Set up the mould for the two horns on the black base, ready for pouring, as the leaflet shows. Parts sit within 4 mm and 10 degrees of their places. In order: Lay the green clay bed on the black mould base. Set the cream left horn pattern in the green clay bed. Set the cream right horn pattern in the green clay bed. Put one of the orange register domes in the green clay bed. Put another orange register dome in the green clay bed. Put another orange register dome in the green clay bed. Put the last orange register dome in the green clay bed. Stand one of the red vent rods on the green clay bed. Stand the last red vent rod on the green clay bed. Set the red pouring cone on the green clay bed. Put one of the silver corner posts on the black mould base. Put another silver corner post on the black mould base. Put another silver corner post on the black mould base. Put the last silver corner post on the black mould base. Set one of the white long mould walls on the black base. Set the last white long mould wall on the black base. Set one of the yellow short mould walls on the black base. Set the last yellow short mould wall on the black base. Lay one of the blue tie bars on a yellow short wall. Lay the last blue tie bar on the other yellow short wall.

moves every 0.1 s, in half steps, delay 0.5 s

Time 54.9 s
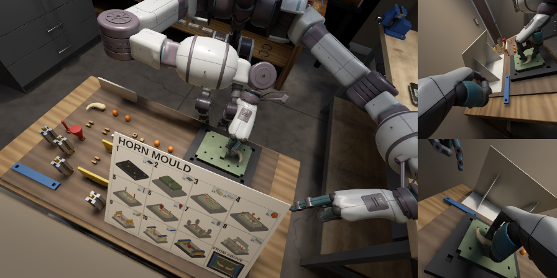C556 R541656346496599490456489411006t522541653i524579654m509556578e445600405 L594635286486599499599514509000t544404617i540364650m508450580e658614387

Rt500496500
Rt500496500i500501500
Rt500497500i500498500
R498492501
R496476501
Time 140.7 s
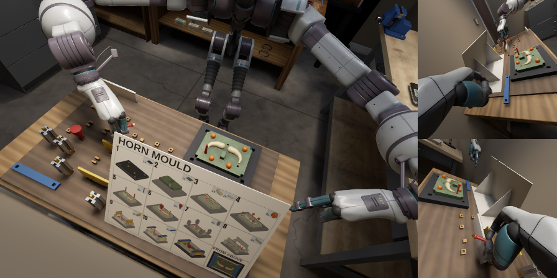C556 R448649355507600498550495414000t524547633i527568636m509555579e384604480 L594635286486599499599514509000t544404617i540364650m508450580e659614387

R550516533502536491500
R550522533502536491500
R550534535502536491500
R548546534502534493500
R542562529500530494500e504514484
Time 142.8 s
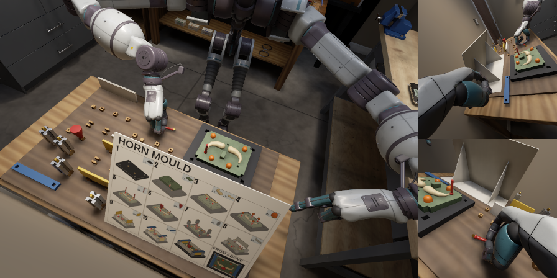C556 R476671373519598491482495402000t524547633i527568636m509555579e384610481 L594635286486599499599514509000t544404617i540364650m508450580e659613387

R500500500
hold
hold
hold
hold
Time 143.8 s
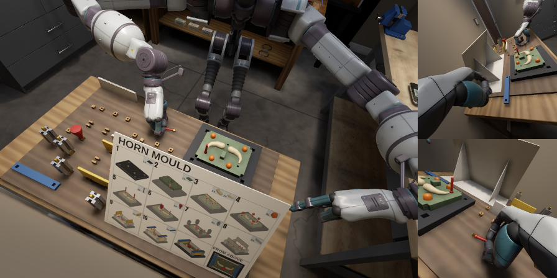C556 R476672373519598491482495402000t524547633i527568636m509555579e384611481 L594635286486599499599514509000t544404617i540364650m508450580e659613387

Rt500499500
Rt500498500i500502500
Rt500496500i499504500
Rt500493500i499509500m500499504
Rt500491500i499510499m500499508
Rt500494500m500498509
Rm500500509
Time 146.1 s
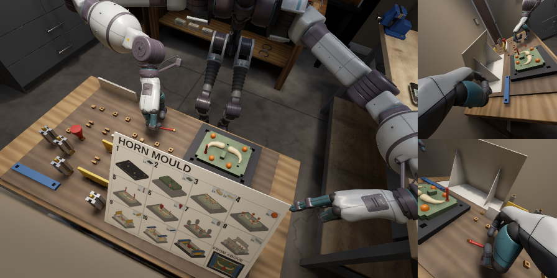C556 R472661375521597491476496403010t524537633i526580635m509554593e383607487 L594635286486599499599514509000t544404617i540364650m508450580e659613387

hold
hold
hold
R482498497
R465498494t500497500i499502500
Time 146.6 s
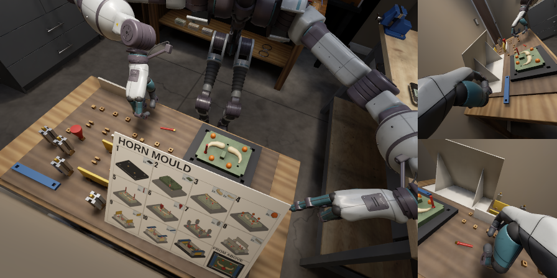C556 R465654378524597491467499406010t524537633i526580635m509554593e382606493 L594635286486599499599514509000t544404617i540364650m508450580e659613387

R460500493t500494500i499506500
R469502495499500498500t500490501i499509500
R482502497t500489501i499510501
Rt499489506i498511506
Rt498489511i497511511
Rt497489515i497511515
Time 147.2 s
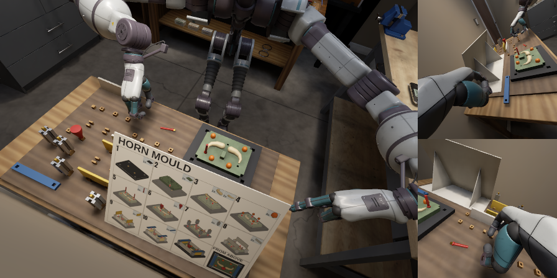C556 R460654377524597491467499406011t524536633i526581635m509554593e381606495 L594635286486599499599514509000t544404617i540364650m508450580e659613387

Rt498491513i498509513
Rt502492509
Rt502494504i500507504
Rt501489503i500512502
Rt499483501i500514501
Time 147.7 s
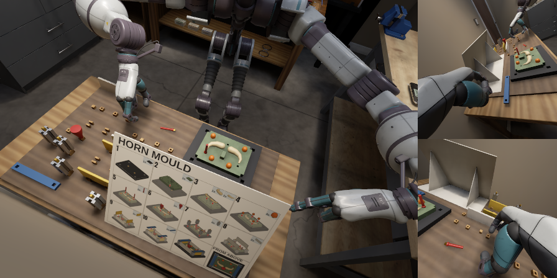C556 R457654377525597491467499406039t522518644i522600646m509554593e381606498 L594635286486599499599514509000t544404617i540364650m508450580e659613387

Rt500481499i500515499
Rt499484497i501513497
hold
hold
Ri500504499
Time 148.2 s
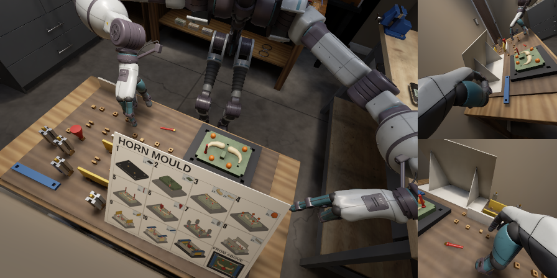C556 R457654377524597491467499406063t523502654i521617655m509554593e381606498 L594635286486599499599514509000t544404617i540364650m508450580e659613387

hold
hold
hold
L486498510
L473498521
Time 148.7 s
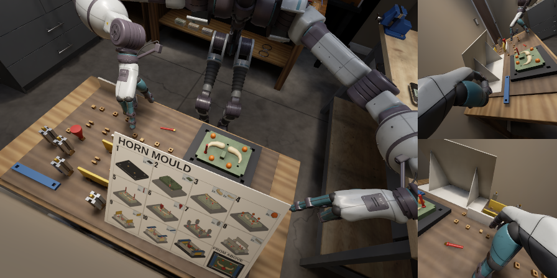C556 R457654377524597491467499406083t522486652i522625654m509554593e381606498 L594635286486599499599514509000t544404617i540364650m508450580e659613387

L470500524
L477500520
L486500510
hold
hold
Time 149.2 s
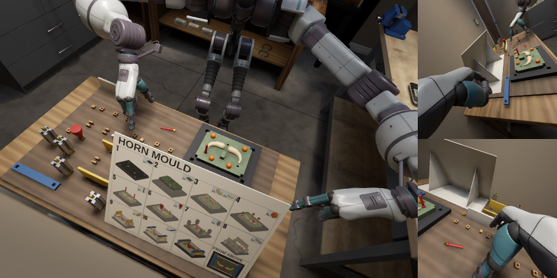C556 R457654377525597491467499406085t522486652i522628653m509554593e381606498 L591635288486599499599514509000t544404617i540364650m508450580e660614387

hold
hold
Lt500501501
Lt500514515i496501501m500499501
Lt494542532i490503502m500498505
Lt483587536i486506503m501498509
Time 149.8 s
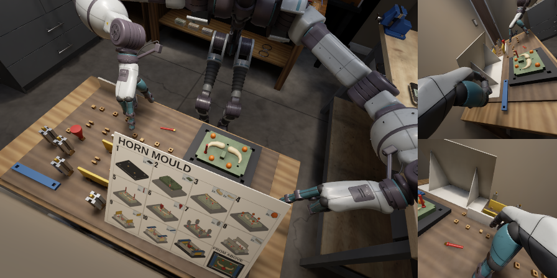C556 R457654377524597491467499406085t522486652i522628653m509554593e381606498 L588635290486599499599514509000t544404617i540364650m508450580e661615388

Lt483585524m501499508
Lt484567505i492505501m501497508
Lt490536495i495503500m500497505
Lt494518495
hold
hold
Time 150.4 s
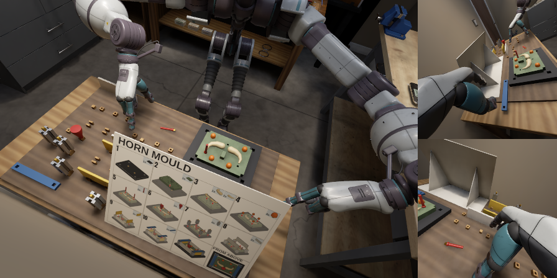C556 R457654377524597491467499406085t522486652i522628653m509554593e381606498 L588635290486599499599514509032t535460654i528367652m508449587e661615388

Lt500501500
hold
hold
hold
hold
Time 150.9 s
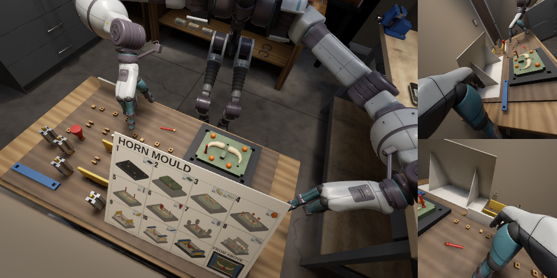C556 R457654377524597491467499406085t522486652i522628653m509554593e381606498 L588635290486599499599514509084t521513652i522371652m509446593e661615388

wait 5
R498472499501500498500t499508502i499498501e500486500 L483490513500494500500t500498500i500510502
R494444500502500493500t499512502i499494502 L461480531500486500500t500495501i500513502
R481424499506498484500t500514501i500491501 L436478551499476498500t500492501i500515502e540496523
R466428500508498472500t500513500i500490500 L419482564499470498500t500490501i500512501e544496527
R459440496510500464500t500511500i500490500 L409486571499468498500t500489500i500511500e536494523
R457462494509500462500t500510500i500490500 L407490572500466500500t500489500i500511496e526492515
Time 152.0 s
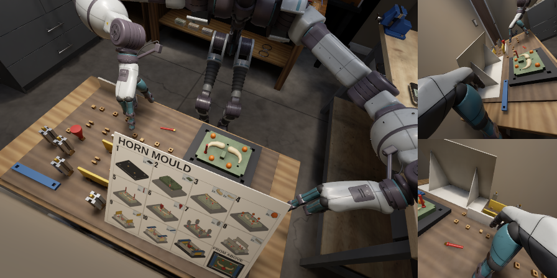C556 R457653377525596491467500406084t522487652i522628653m509554593e381605498 L587635291486599499598514511083t522513652i522373653m509446593e662615389

R457478494510502464500t500510500i500490500 L408494570502466499500t499489500i500510491e516488510
R459486496510502464500t500511500i500489500 L408498570502468499500t499490500i501510486e505486503
R459492496512504463500t500511500i500489500 L406496570500468500500t500490496i502509484
R457498496512506463500t500510500i500489500 L407496572500466500500t502489489i503509489
R459502496512506465500t500509500i500489500 L407498572502466499500t503489484i502509494
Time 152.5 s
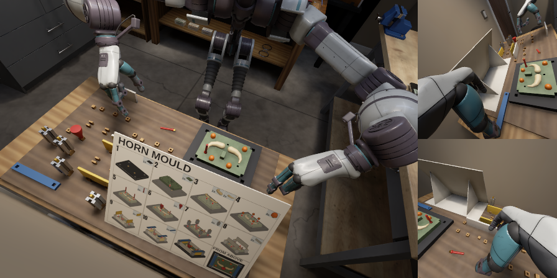C556 R451636377547588498469514406056t521507653i521613655m509554593e381603504 L567631307490599495593511536058t522499653i522395654m509446593e670614394

R459504496512508465500t500508500i501489500 L409500571502468499500t502491484i501510499e461480474
R459506496512508465500t500509500i501489500 L408500570502468499500t501491489i501511500e449478469
R458506498512510465500t500509500i501488500 L408502570502466499500t500491495i501505500e433480464
R460506500512512465500t500509500i501490500 L406504570502466499500t500490499i501504500e426482462
R460510500513512467500t500508500i500495500 L409512571502466499500t500493500i500502500e411482460
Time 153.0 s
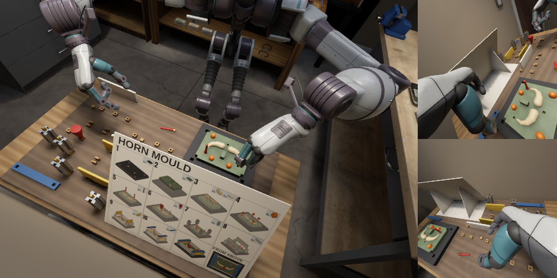C556 R442633376571570503473531409035t521521653i522597655m509554593e380604508 L546630323492599494580510560035t523483647i525409636m509446593e669610393

R462510499514514469500t500503500i500497500 L408514570502468499500t500494500
R464510498515514468500i500499500 L410520569502468499500t500498500
R466512500514514471500t500503499i501494499m500500499 L412530568504468499500t500498500e390496467
R468512499513514473500t500501500i500499500m499500500 L413538566503468497500t500497500e382498471
R475512499509512481500t500503499i500497499 L417550563501470498500t500499499i500503499m500500499e384508477
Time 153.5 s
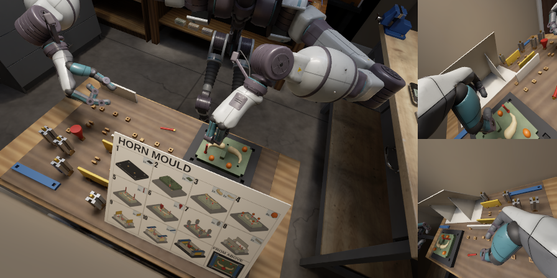C556 R432634375591542502479550416013t521534653i523580655m509554593e380606511 L521632343495600493556508582014t524468634i526420635m509446593e650605383

R484514501507508488500t501507498i501494498m500500497 L424562559501472498500i500500499m500500501e388520484
R492508500505504494500t500501500i500502500m500500501 L434576551502476499500t500500499i500501499m500500501e401534490
Rt500498501 L446586542502480499500t500499500i500499500m500500501e417542496
Rm500500502 L461592531502486499500i500499501e444552500
L477588520500492500500e461546503
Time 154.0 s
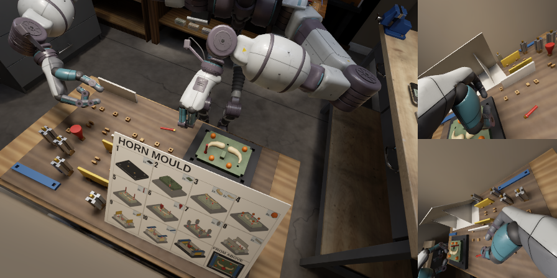C556 R424635375598519494483563425008t521537653i524577654m508554592e380607513 L498640361498600494531506595009t524463634i526422635m509446593e621605375

L488572510500496500500
L495550506
L498524501
hold
hold
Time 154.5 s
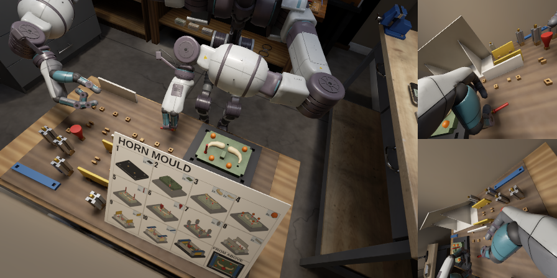C556 R423636375598516492483565426009t522537653i524579654m508554593e380607514 L486662370499600495515505599009t524463633i526421635m509446593e603616374

hold
hold
hold
hold
L504504499
L506508498
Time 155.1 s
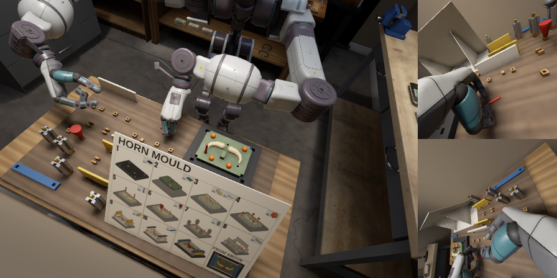C556 R423636375598516492483565426009t522537653i524579654m508554593e380607514 L485668371499600495514505599008t524463633i526421635m509446593e602620375

L503516497
L501520498
L500516500
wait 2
Lt500499500i500502500
Lt500496500i500505500
hold
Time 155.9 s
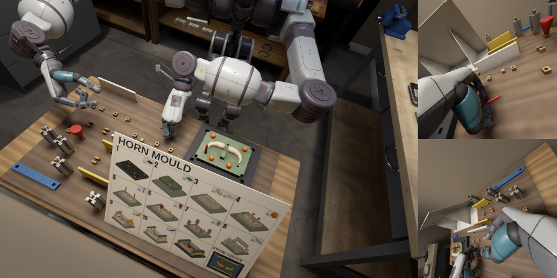C556 R423636375598516492483565426009t522537653i524579654m508554593e380607514 L486672370499600495514505599008t524463633i526421635m509446593e603622375

Lt500496500i501505500
Lt500497500i501505500
Li501505500
Lt500497500i500505500
L500502500t500497500i500505500
Lt500496500i500504500
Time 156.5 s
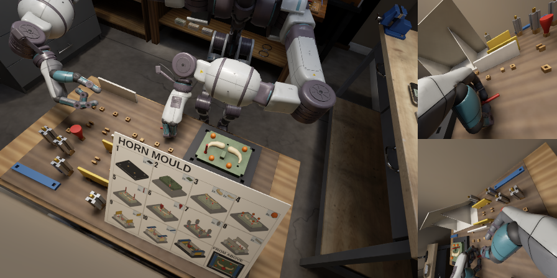C556 R423636375598516493483565426009t522537653i524579654m508554593e380607514 L486672370499600495514505599003t524459633i527426636m509446593e603622375

Lt500499499i500502499m500500499
L500502500t501496497i501504497m500500497
Lt502492496i502508495m500501496
L500500500t502491496i502509495m500501496
L500496500t501490496m500500496
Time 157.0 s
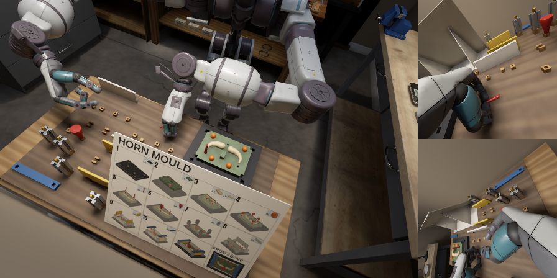C556 R423636375598516493483565426009t522537653i524579654m508554593e380607514 L486672370499600495514505599000t524456633i527432636m509446593e603622375

L500492500i501509496m500500496
L500488500m500500496
L500484500t502491496m500500496e499484498
L500482500t502490496i502510495m500500496
L500478500
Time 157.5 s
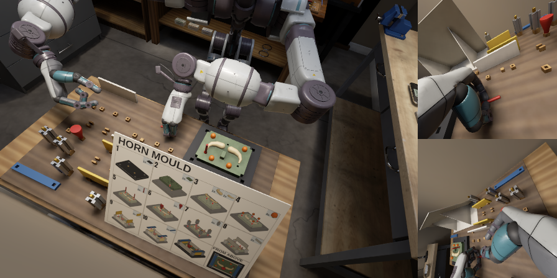C556 R423636375598516493483565426009t522537653i524579654m508554593e380607514 L486672370499600495514505599000t524454632i528434635m509446589e603622375

L500478500m500500496
L500478500
L500486500
Lm500498498
hold
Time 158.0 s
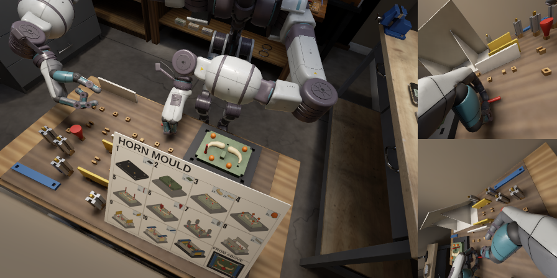C556 R423636375598516493483565426009t522537653i524579654m508554593e380607514 L486668370499600495514505599000t524454633i528434636m509446583e603619374

hold
hold
hold
hold
L498472499
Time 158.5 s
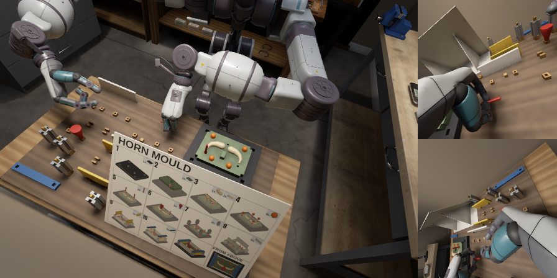C556 R423636375598516493483565426009t522537653i524579654m508554593e380607514 L486665370499600495514505599000t524454633i528434636m509444578e603618374

L496442499e493466498
L485414500499498502500e480450498
L471406500499496504500e472424498
L446412500498496507500e454414501
L425426500499494511500e439432506
L407458503498492513500
L398482502496492516500
L398500502496492514500e416510513
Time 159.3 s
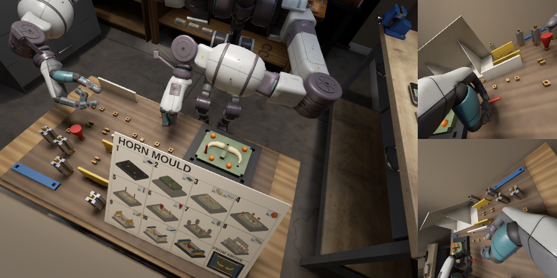C556 R423636375598516493483565426009t522537653i524579654m508554593e380607514 L485655370498600495514505599000t524454633i528434636m509444578e601612374

L410506500496494514500e427508514
L432510502495496512500e447508512
L456510501497496509500e469492509
L479508500
hold
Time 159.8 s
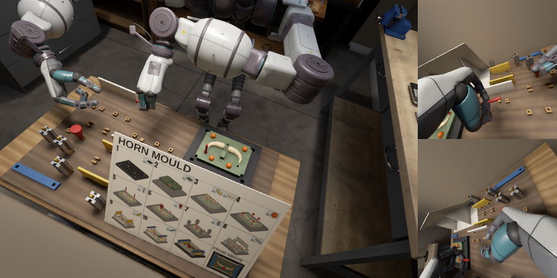C556 R423636375598516493483565426009t522537653i524579654m508554593e380607514 L462639371488599493507508599000t524454633i528434636m509444578e580600377

hold
hold
R500500500
hold
hold
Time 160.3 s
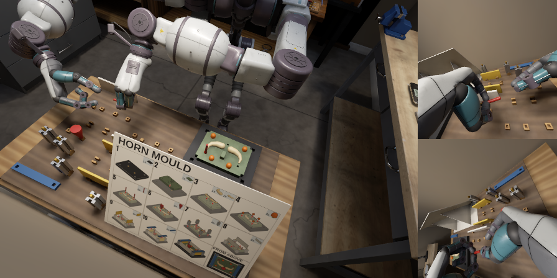C556 R423636375598516493483565426009t522537653i524579654m508554593e380607514 L449641371482598490503510599000t524454633i528434636m509444578e571600379

R512504505499506498500
R524508510497512497500
R533508513497516497500
R533508513497516497500
R531508512498514499500 Lt503490495
R530508510498514499500
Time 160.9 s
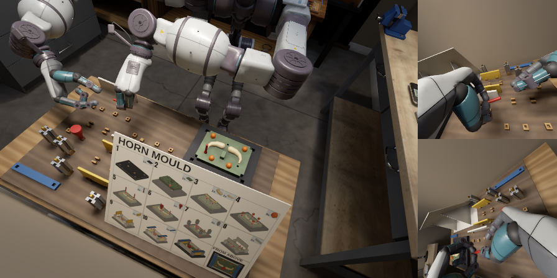C556 R423636375598516492483565426009t522537653i524579654m508554593e380607514 L449641371481598490503511599000t524454633i528434636m509444578e571600379

R532508503
R534506496
R529504493
R521502494
R511502497
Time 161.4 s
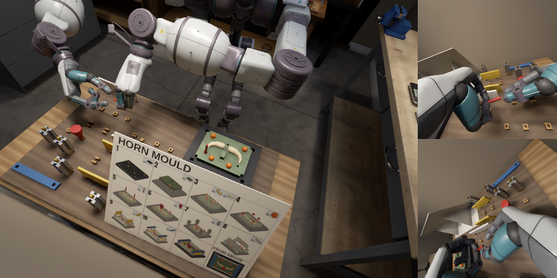C556 R431638377597514479475564427009t522537653i524579654m508554593e381606522 L449641371481598490503511599000t524454633i528434636m509444578e571600379

hold
hold
Rt500503500
Rt500506500i500497501
hold
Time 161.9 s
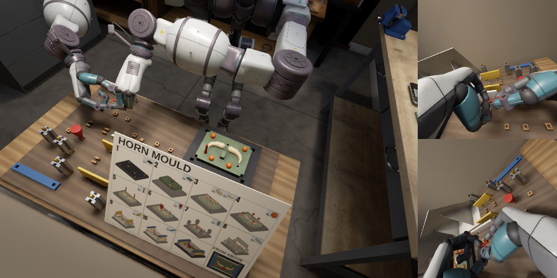C556 R438640376596514477473564428009t522537653i524579654m508554593e381606522 L449641371482598490503511599000t524454633i528434636m509444578e571600379

Rt500505500i500496500
Rt500505500i501494500
Rt500505500i501494500
Rt500505500i501495500
Rt500505500i501494500
Rt500504498i501495498m500500499
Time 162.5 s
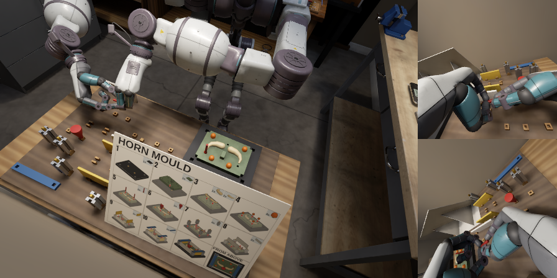C556 R438640376596514477474564428003t522542653i524577655m508554593e381606522 L449641371482598490503511599000t524454633i528434636m509444578e571600379

Rt500508497i501491497m500500496
Rt501512495i502488495
Rm500500496
Ri502488496m500500496
Rm500500496
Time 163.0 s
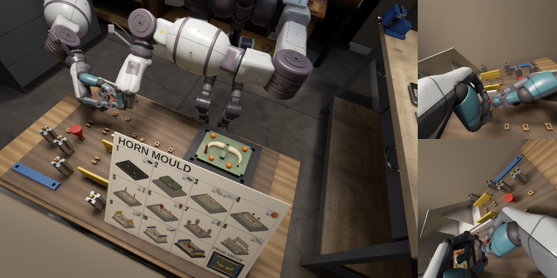C556 R438640376596514477473564428000t522547654i525571656m508554593e381606522 L449641371482598490503511599000t524454633i528434636m509444578e571600379

Rm500500496
hold
Rm500500496
Lt502493497i501507496
Rm500500496 Lt501497499i501503499
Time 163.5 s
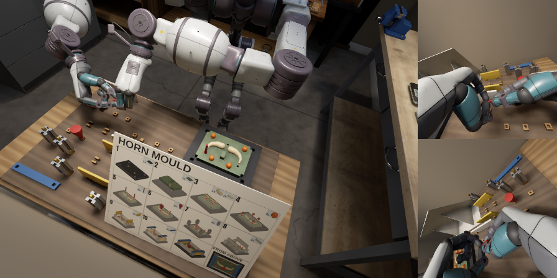C556 R438640376596514477473564428000t522548653i525570655m508555586e381606522 L449641371482598490503511599000t524454633i528434636m509444578e571600379

Lt500501500i500499500
Rm500501497
Lt500501500
Lt500501500i500499500
Lt500503500i500496500
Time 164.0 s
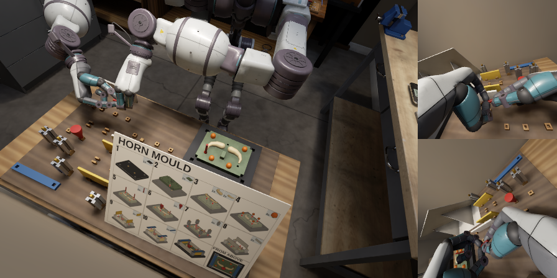C556 R438640376596514477473564428000t522548653i525570655m508555582e381606522 L449641371482598490503511599000t524454633i528434636m509444578e571600379

Lt500508500i499491499m500501504
Lt500512501i498489499m500502509
Lt500508500m500501510
Lt500502500i499496500m500501509
Lt500497499m500500506
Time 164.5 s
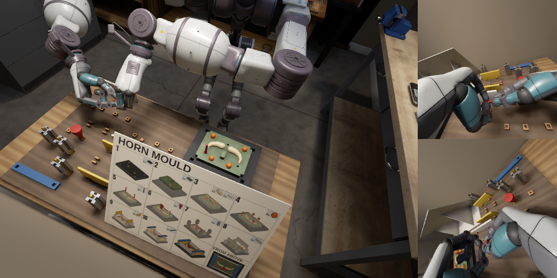C556 R438640376596514477473564428000t521548653i525570655m508556578e381606522 L449641371482598490503511599000t524456633i528432636m509444578e571600379

Lm500500504
Lt500498500
hold
Lt500499500m500500501
Rt503511497 L500498500
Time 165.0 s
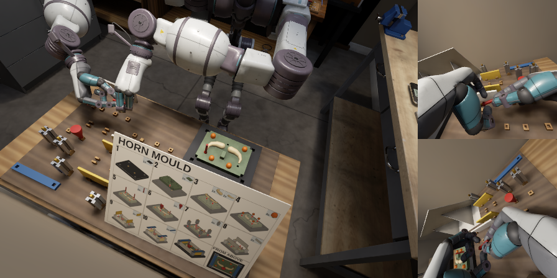C556 R438640376596514477474564428000t521548653i525570655m508556578e381606522 L449641371482598490503511599010t524465633i526421635m509446590e571600379

L502484501e506466500
L506466505e505442503
L510446505e509438503
L514442504500502500500e513454502
L527452492499506498500
L543470477499512498500
L569482458499518498500
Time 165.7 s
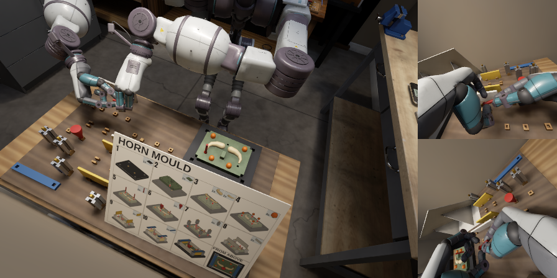C556 R438640376596514477474564428000t522547653i525570655m508556578e381606522 L449638371481598490503511599008t524462633i526421635m509446593e572594379

L586486447499524498500e614504482
L597490441499526498500e625514485
L597490441499528496500e629526490
L595496442501528496500
R502498499 L595494440499528498500
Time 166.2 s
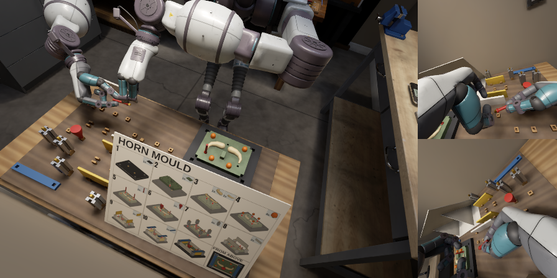C556 R438640376596513477474564428000t522547653i525570655m508556578e381607522 L456628369482598490508512599008t524462633i526421635m509446593e579587378

R515492493499492504500 L597500441499528498500e621520512
R529482485498484509500 L597496441499528498500
R545478476496476514500 L597498441499526496500
R554484471493470519500 L597500439499526496500e599520524
R562488469492468521500 L595498440498528499500e594516528
